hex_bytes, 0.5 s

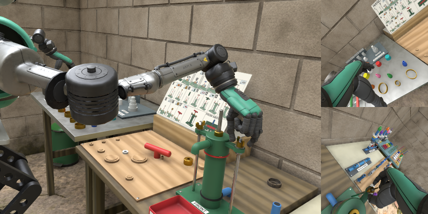R 225 261 654, -2 100 0, 81 2 -59, 17, tips 15 24 124, 15 69 125, 6 44 74, -10 40 66, -21 39 59. L -440 259 1294, 0 100 0, -81 0 -59, 96, tips 15 12 123, 21 -106 124, 4 -106 125, -12 -107 122, -28 -104 102. Camera 501, 2 27 96, 100 -6 0

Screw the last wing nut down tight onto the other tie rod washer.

7FF802812800800800E597FA8498088037CA8018008008008008008008008008008007FF800800800800000800800800800800800800800800800800800800800800
